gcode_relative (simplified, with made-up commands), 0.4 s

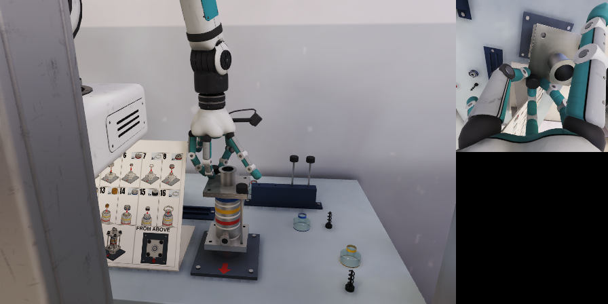R 415 -168 209, 0 0 -100, -73 69 0, 23, tips 0 -18 147, 108 -35 133, 12 17 147, -12 16 147, -113 -37 129. Base. Camera -326 -287 520, 94 11 -34, 11 -99 -1

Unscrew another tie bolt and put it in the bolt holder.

G91 G1 X-0.2 Y0.3 Z9.9 A0.0 B0.0 C0.0 S5.3
M100 (thumb) 0.0 13.0 -8.6
M100 (index) -8.7 2.4 7.6
M100 (middle) -6.5 -8.8 -6.8
M100 (ring) 6.6 -9.6 -7.2
M100 (little) 7.1 1.8 6.1
